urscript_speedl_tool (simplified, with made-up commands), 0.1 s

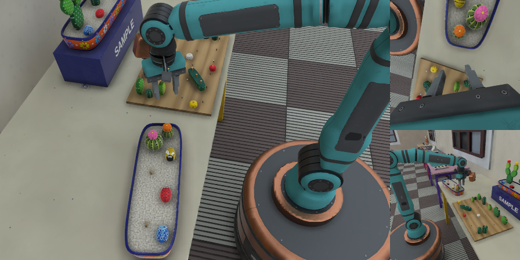R -86 677 686, 0 100 -1, -92 -1 -39, 47. Camera 1583, 0 78 62, 100 0 0

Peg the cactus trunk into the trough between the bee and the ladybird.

speedl(in_tool([-0.168, -0.159, 0.008, 0.01, -0.01, -0.63]), a=5)
rq_move(146)
